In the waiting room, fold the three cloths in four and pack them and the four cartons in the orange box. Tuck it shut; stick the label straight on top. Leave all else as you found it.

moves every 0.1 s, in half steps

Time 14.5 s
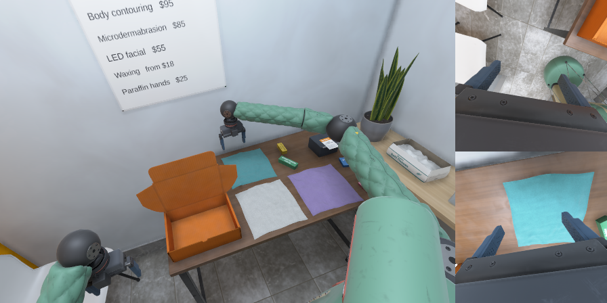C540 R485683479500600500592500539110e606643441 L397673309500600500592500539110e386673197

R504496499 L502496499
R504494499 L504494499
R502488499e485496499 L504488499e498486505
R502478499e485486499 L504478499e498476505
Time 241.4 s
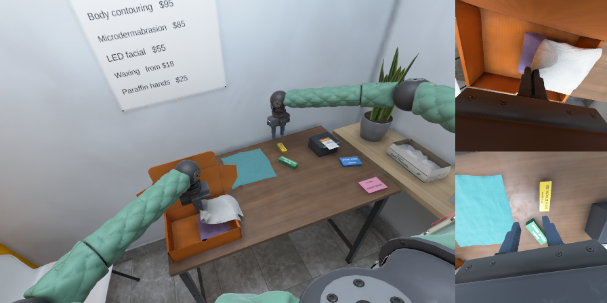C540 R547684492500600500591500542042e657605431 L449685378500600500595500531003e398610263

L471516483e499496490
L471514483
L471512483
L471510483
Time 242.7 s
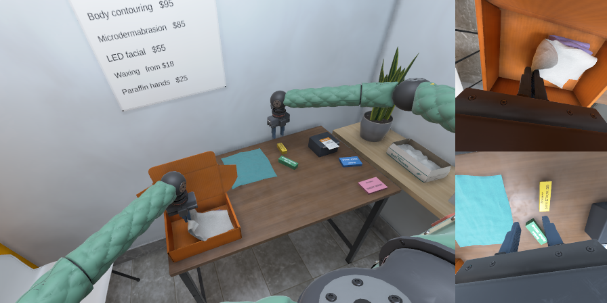C540 R547684492500600500591500542042e657605431 L437690372500600500595500531003e397607255

R500494470500490500492
R498494450500484500500
R495494438500478500495
R493496424500472500500
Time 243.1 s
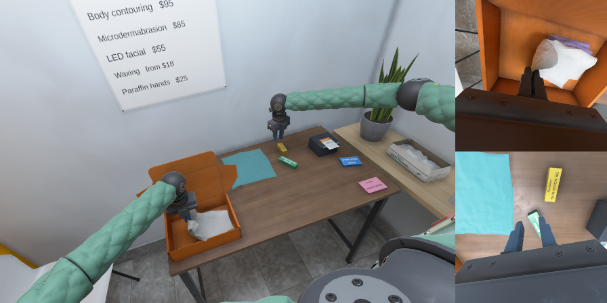C540 R545683481500600500584500554029e660605430 L437690372500600500595500531003e397607255

R490494423500472500495
R487496420500472500500e494504500
R486496422500472500495e488502502
R486496422500470500500e488502502
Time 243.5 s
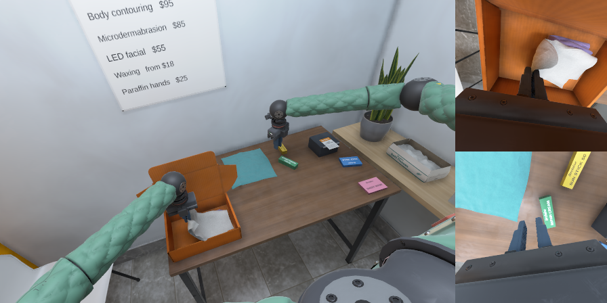C540 R542683465500600501571499570019e662605430 L437690372500600500595500531003e397607255

R484496423498470501495e485506501
R482496424498472501500e479508501
R481496426500472500496e475506502
R479498427500472500500
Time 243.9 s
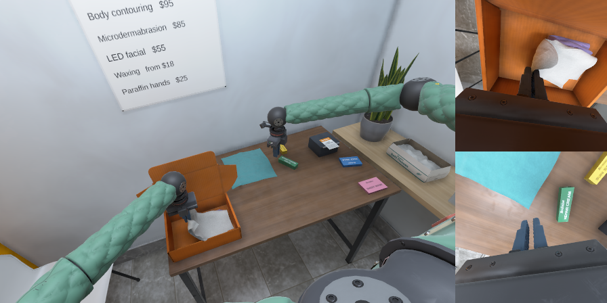C540 R537682449500600501555499583010e662605430 L437690372500600500595500531003e397607255

R478496429500472500497
R474498426498472501500
R473498429500472500495
R472498431499472498500
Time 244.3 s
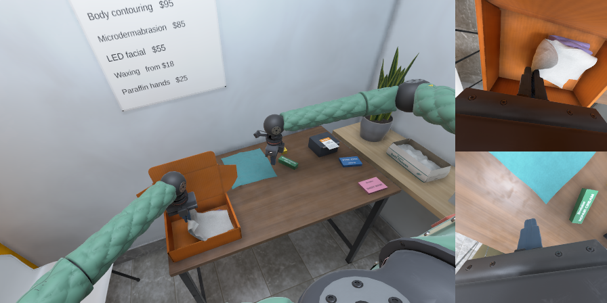C540 R531682435500600501537499593000e657606431 L437690372500600500595500531003e397607255

R473498433500472500500
R470498432498474501500e452506502
R467498429500476500500e450504502
R465496430500480500500e443506501
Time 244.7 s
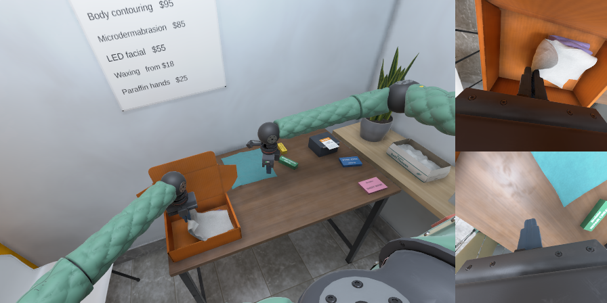C540 R524682421500600501519499598000e650607431 L437690372500600500595500531003e397607255

R464500428500480500500
R462502428498480501500
R459502425498478501500
R457502426500478500500
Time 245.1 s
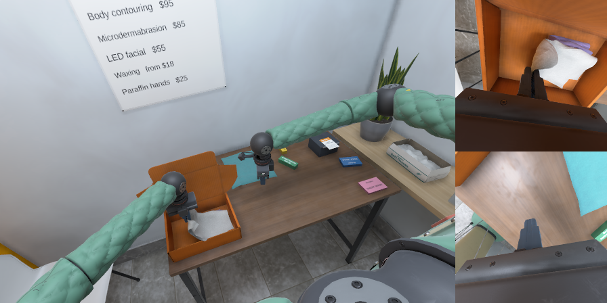C540 R515683406501600500505500600000e639609431 L437690372500600500595500531003e397607255

R456502428500478500500
R457504430500480500500e430508493
R456504435500480500500
R451504439501478502500
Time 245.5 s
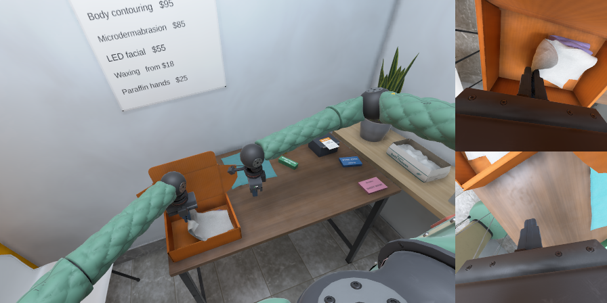C540 R505685392501600500489500599000e626610430 L437690372500600500595500531003e397607255

R450506441501478502500
R451506449500480500500
R448508453500480500500
R444510460500482500500e427508479
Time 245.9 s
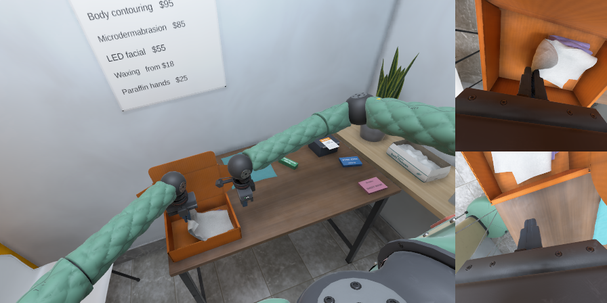C540 R494687382501600501475500597000e612613427 L437690372500600500595500531003e397607255

R441512463498484501500e426512475
R436522469498490501500e424516471
R438536475
R456546483
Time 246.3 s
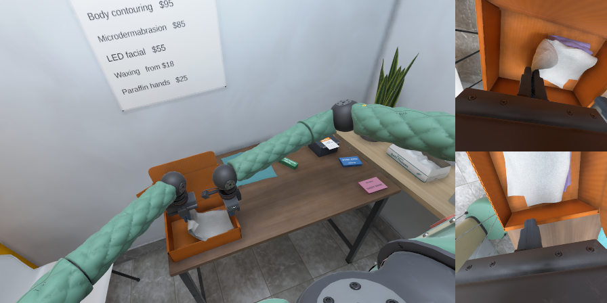C540 R480693377501600500469501595000e598615422 L436690372500600500595500531003e397607255

R478552491
R495558498
R501560497
R504552499
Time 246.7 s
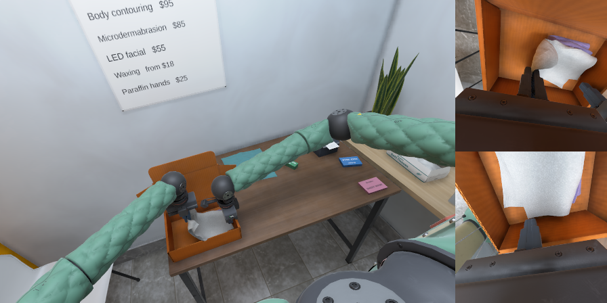C540 R478706376501600499469501595000e595622418 L437690372500600500595500531003e397607255

R502538499
R502520499
hold
hold
hold
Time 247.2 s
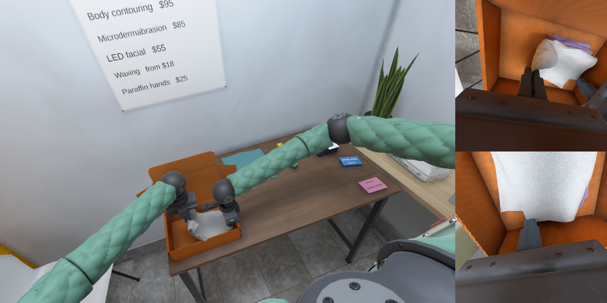C540 R478710376501600500469501595000e594626417 L437690372500600500595500531003e397607255

hold
hold
R504496501
R506496500
hold
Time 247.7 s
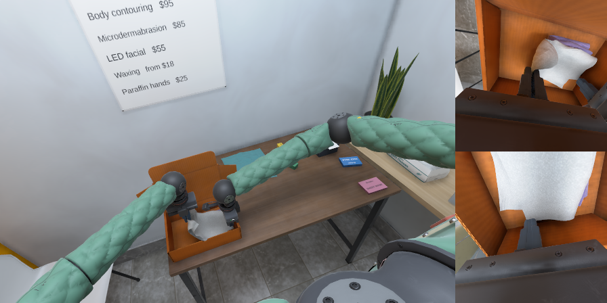C540 R479710376501600500469501595000e595625417 L437690372500600500595500531003e397607255

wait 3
R502500499
R502504499
R501504497503500501500
R501504497e487500494
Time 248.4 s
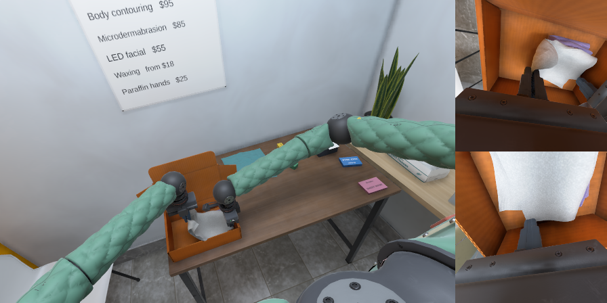C540 R479711376500600500469500595000e595626417 L437690372500600500595500531003e397607255

R501504497
R500504500
R499504498
R502502499
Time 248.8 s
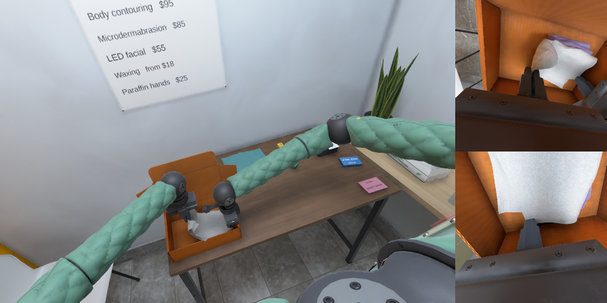C540 R478712376500600501469499595000e594626417 L437690372500600500595500531003e397607255

R502500499
hold
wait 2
R504498499
R504500499
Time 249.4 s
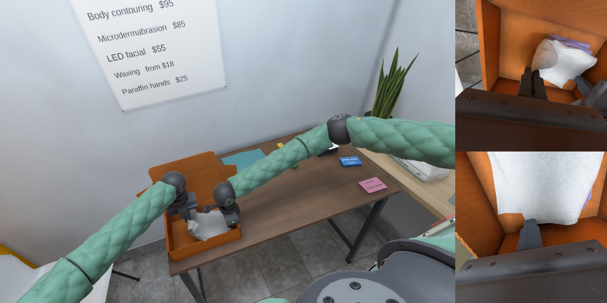C540 R478713376500600501469499595000e594626416 L437690372500600500595500531003e397607255

hold
R501500497
R501500497
hold
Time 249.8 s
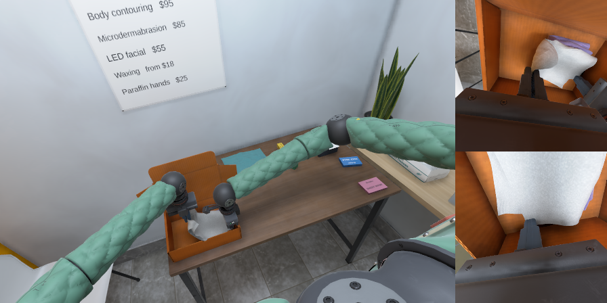C540 R478714376500600501469499595000e594626416 L437690372500600500595500531003e397607255

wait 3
R502500499
hold
R504500499
R504500499
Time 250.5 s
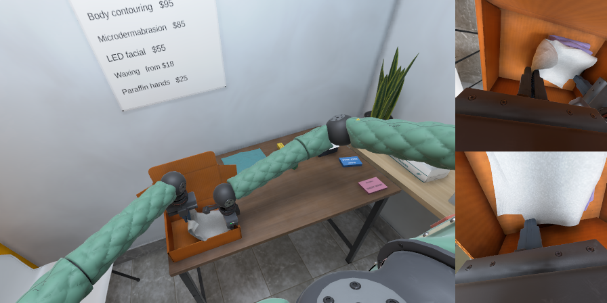C540 R478714376500600501469499595000e594627416 L437690372500600500595500531003e397607255

R502502499
hold
R502500499
R504500499
R504502499
hold
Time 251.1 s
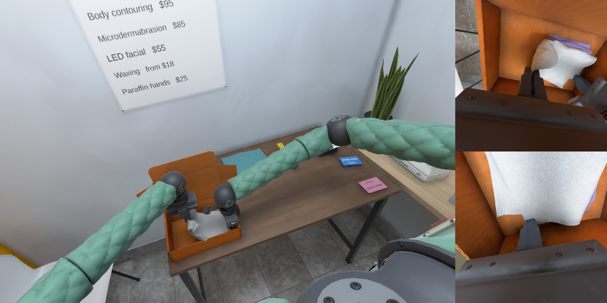C540 R478715376500600501469499595000e594627416 L437690372500600500595500531003e397607255

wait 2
R502500495
R503500490
R504500486
R504500486
